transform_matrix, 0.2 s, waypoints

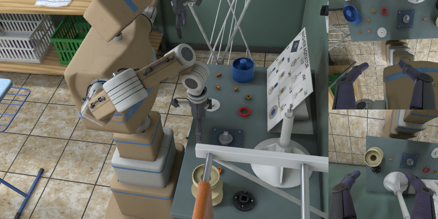R 357 -233 359, 2 0 -100, -6 100 0, 109, tips 0 -63 146, 0 62 147. L 210 204 448, 0 0 -100, 0 -100 0, 71, tips 0 44 146, 0 -43 147. Base. Camera 542 -1032 1325, -25 65 -72, 97 23 -13
right matrix: -0.998 -0.063 0.023 0.357 -0.062 0.998 0.002 -0.233 -0.023 0.001 -1.000 0.359; gripper: 0.109; thumb: 0.000 -0.063 0.146; index: 0.000 0.062 0.147
left matrix: 1.000 0.000 -0.001 0.210 0.000 -1.000 0.001 0.204 -0.001 -0.001 -1.000 0.448; gripper: 0.071; thumb: 0.000 0.044 0.146; index: 0.000 -0.043 0.147
base: 0.000 0.000 0.000

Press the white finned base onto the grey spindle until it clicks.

right matrix: -0.976 -0.189 0.107 0.411 -0.188 0.982 0.021 -0.211 -0.109 0.000 -0.994 0.360; gripper: 0.094; thumb: 0.000 -0.057 0.146; index: 0.000 0.052 0.147
left matrix: 1.000 0.000 0.000 0.210 0.000 -1.000 0.000 0.204 0.000 0.000 -1.000 0.448; index: 0.000 -0.044 0.147
